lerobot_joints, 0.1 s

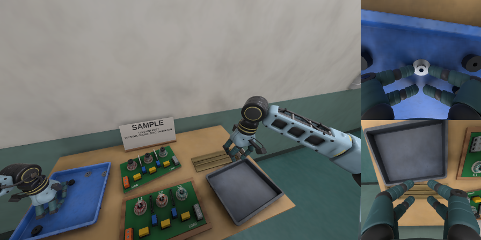R joints 73 72 -64 117 90 -101 -52, 415 -304 176, 0 0 -100, -9 100 0, 24, tips 19 -20 131, 19 20 131, -19 20 131, -19 -21 131. L joints 97 73 -124 88 -87 63 24, 446 451 -5, 0 0 -100, 99 17 0, 19, tips 18 18 108, 19 -17 108, -19 -11 105, -19 11 105. Torso joints 651. Base. Camera 139 -16 587, 80 -15 -58, -19 -98 0
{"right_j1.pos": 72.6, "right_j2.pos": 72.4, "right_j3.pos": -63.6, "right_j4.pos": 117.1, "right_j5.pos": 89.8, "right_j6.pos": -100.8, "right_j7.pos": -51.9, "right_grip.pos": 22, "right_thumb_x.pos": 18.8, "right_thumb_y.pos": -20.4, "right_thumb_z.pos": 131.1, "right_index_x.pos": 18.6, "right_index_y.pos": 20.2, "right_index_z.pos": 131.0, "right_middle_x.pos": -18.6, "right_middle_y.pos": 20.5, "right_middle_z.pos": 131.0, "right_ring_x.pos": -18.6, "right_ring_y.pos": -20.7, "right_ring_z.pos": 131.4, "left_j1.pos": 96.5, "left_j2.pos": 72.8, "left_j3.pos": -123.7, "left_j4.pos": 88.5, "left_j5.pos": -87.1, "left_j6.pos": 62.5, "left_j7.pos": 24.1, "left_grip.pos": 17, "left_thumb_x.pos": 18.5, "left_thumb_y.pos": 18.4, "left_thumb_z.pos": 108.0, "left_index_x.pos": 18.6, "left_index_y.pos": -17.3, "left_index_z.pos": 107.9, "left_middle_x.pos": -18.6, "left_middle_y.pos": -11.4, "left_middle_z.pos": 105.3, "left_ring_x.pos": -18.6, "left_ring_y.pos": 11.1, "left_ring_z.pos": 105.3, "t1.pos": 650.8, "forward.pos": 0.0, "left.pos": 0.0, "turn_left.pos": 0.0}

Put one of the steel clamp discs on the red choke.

{"right_j1.pos": 72.6, "right_j2.pos": 72.4, "right_j3.pos": -63.6, "right_j4.pos": 117.2, "right_j5.pos": 89.8, "right_j6.pos": -100.8, "right_j7.pos": -51.9, "right_grip.pos": 22, "right_thumb_x.pos": 18.8, "right_thumb_y.pos": -20.3, "right_thumb_z.pos": 131.2, "right_index_x.pos": 18.6, "right_index_y.pos": 20.5, "right_index_z.pos": 131.1, "right_middle_x.pos": -18.6, "right_middle_y.pos": 19.9, "right_middle_z.pos": 131.4, "right_ring_x.pos": -18.6, "right_ring_y.pos": -20.5, "right_ring_z.pos": 131.4, "left_j1.pos": 97.7, "left_j2.pos": 73.8, "left_j3.pos": -123.2, "left_j4.pos": 89.6, "left_j5.pos": -87.5, "left_j6.pos": 64.1, "left_j7.pos": 24.4, "left_grip.pos": 4, "left_thumb_x.pos": 18.5, "left_thumb_y.pos": 14.1, "left_thumb_z.pos": 105.9, "left_index_x.pos": 18.6, "left_index_y.pos": -10.8, "left_index_z.pos": 104.9, "left_middle_x.pos": -18.6, "left_middle_y.pos": -11.5, "left_middle_z.pos": 104.9, "left_ring_x.pos": -18.6, "left_ring_y.pos": 10.9, "left_ring_z.pos": 105.0, "t1.pos": 650.7, "forward.pos": 0.0, "left.pos": 0.1, "turn_left.pos": 0.0}
